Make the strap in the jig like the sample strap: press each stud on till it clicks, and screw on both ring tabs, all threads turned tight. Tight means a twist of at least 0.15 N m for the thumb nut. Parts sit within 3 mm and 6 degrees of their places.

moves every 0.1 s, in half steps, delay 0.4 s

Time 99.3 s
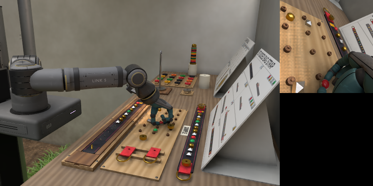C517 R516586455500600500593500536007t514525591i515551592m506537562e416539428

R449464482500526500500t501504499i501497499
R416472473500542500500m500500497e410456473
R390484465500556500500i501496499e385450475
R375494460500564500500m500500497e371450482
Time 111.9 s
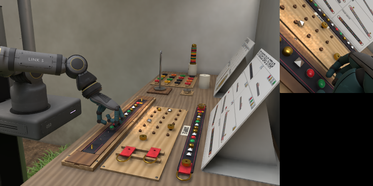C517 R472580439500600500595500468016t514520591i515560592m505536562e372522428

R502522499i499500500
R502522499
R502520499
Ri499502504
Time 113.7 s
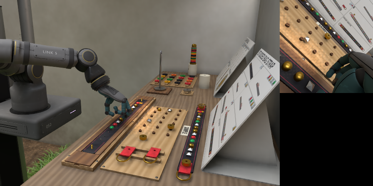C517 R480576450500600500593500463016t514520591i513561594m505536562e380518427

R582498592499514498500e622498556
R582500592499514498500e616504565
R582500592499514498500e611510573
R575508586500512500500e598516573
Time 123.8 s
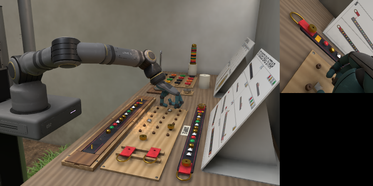C517 R528582486500600500590500457016t514519591i514559591m505537562e439523451

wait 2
R497512499t500504499i500495500
R497524499
R498526501t500504500i500495500
R500518500i500495500
R500508500t500502500i500495500
Rt500502500i500495500
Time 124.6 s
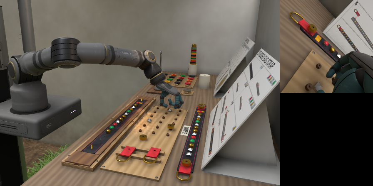C517 R528582486500600500590500457015t514520591i514558591m505537562e439523451

Rt500503500i500495500
Rt500503500i500495500
R499492498t500500499i500499500
R497480497t500502498i500498498m500500499
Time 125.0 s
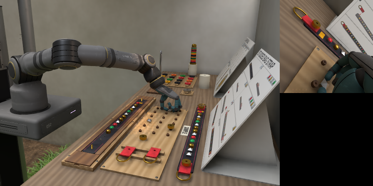C517 R528586486500600500590500457008t514524591i515552592m505537562e440524451

R486464484t501505497i501496497m500500497
R471454466500498500500i501495497
R448464438500496500500t501506498i501494498m500500497e440472445
R430478417m500500497e419476429
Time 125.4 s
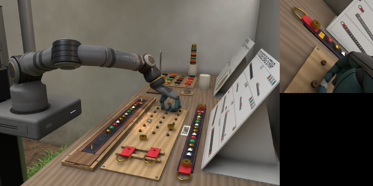C517 R528585486500600500590500457005t514525591i515548592m505537562e440524451

R416492402500494500500e403482424
R411496400m500500497e392482428
R411500398501494502500e386486437
R411500398501494502500e383490446
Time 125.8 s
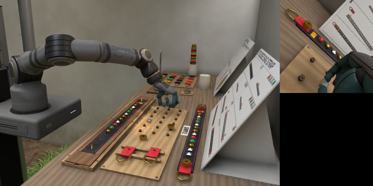C517 R523579482500600500591500458004t515526590i515548591m505537559e434519446

R410500396501494502500m500500498e378496454
R411500398501494502500e375500464
R411500398e376504474
R411500400500496500500e376508485
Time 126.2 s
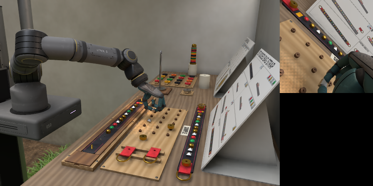C517 R509578466501600500592499460004t515526590i515548592m505537555e416516434

R411500400500494500500e379514494
R413500399e382518502
R420500407499494503500e396520507
R431502419
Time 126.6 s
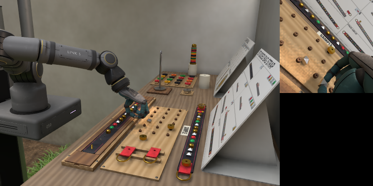C517 R493578448500600500593500464004t515526590i515548592m505537553e395516428

R449508442
R468512465
R486510484500500500500
hold
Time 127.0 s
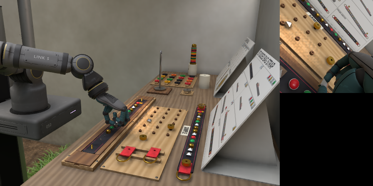C517 R478578432501600500594500466004t515526590i515548592m505537553e375519428

hold
hold
hold
hold
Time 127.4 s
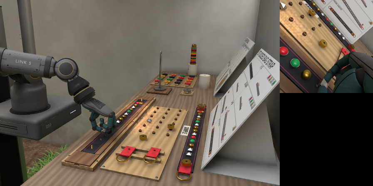C517 R470580424500600500595500468004t515526590i515548592m505537553e367521430

hold
R503502501
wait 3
R503502503500492500500
R505506507500486500500
R504508505
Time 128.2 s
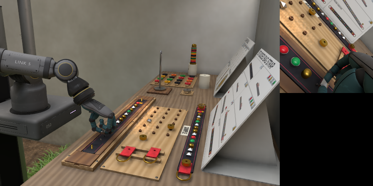C517 R470580424500600500595500468004t515526590i515548592m505537553e367521430

R503510503
R500510500500498500500
R500510500
R500508500
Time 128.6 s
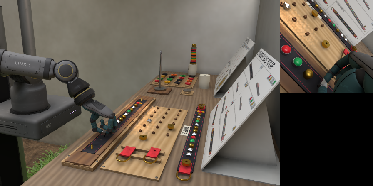C517 R471581425500600500596500472004t515526590i515548592m505537553e367522429

hold
hold
hold
Rt500503499i500497498
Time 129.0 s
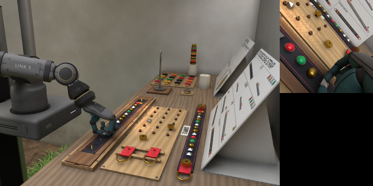C517 R471583425500600500596500474004t515526590i515548592m505537553e367523429

Rt500499500i500499500
R502498499i500501500
Rt500498500i500502500
Rt500498500i500503500
R500500500t500497500i500503500
Rt499493501i498510500m500499503
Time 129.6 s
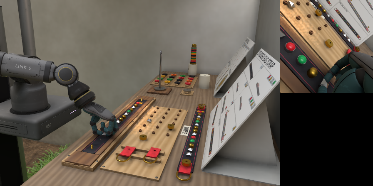C517 R471583425500600500596500474004t515526590i515548592m505537553e368523429

Rt500495500i499508500m500500505
Rt500498500m500499506
Rm500500505
R502498499m500500504
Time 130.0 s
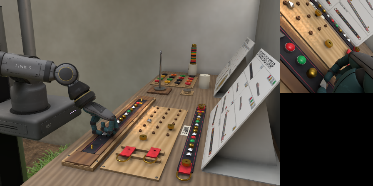C517 R471583425500600500596500474008t515523590i515551592m505537553e368523429

R502494499
R502486499
R500480500
R491480503
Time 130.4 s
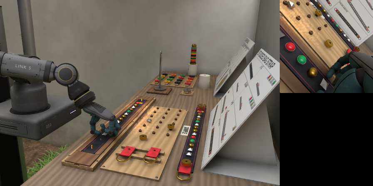C517 R471583425500600500596500474016t514519591i514559592m505536560e368523429

R471488508e468502511
R464494511
R473500508
R489500504
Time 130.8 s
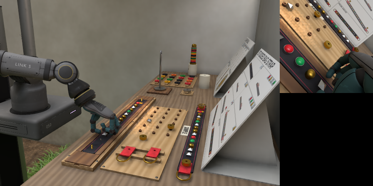C517 R471581425500600500596500474016t514519591i514559592m505536562e367522429

hold
hold
R500502500
R500506500
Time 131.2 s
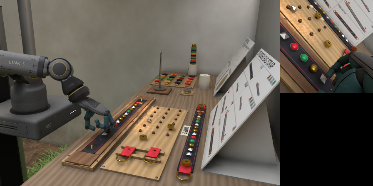C517 R466579427500600500596500474016t514519591i514559592m505536562e362522431

R502510499
R502514499
R504518499i500501500
R504522499
R502522499i499502502
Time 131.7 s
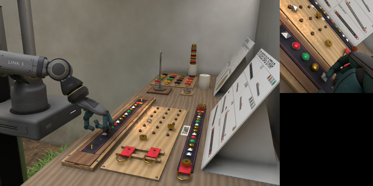C517 R466580427500600500596500474016t514519591i514559592m505536562e362522431

Ri499503504
Ri499504505
Ri499505506
Ri498506506
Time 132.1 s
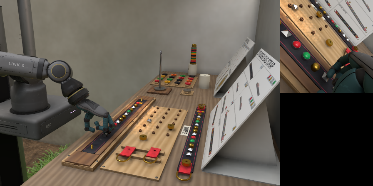C517 R466581427501600500596499474015t514519591i515557589m505536562e363522431

R500512500t500503500i499502505
R503498501i499502503
R509482507504500505500t500505499i500499502m500500498
R533476527511502507500t500506498i500496501m500500497
R564474547519504506500t500506498e573492478
R585484565525506506500t500498501i500501501m500500502e594498473
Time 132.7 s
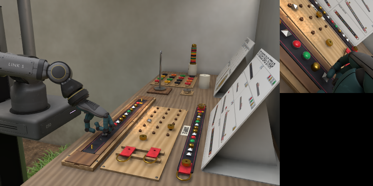C517 R466581427502600499596498474014t514519591i515556589m505536562e362523431

R596494574528506507500e610502476
R599498575528508507500e615506482
R600500577528508507500e617510490
R600500577528508507500e614514498
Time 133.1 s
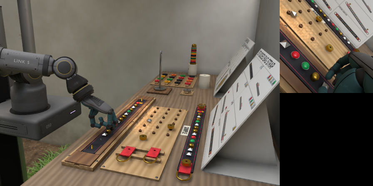C517 R471578430499600505596502473006t514526589i515553590m505536559e368521430

R597502576528506507500e613518507
R589506570525506506500e602520512
R575514560521506505500e586524514
R550520539514504504500
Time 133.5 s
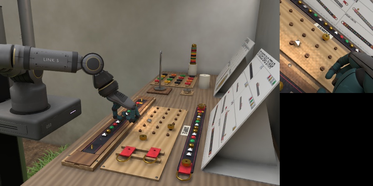C517 R488577443495598521595511470011t514522591i515556591m505536562e387522426

R526524518
R508518506
hold
hold
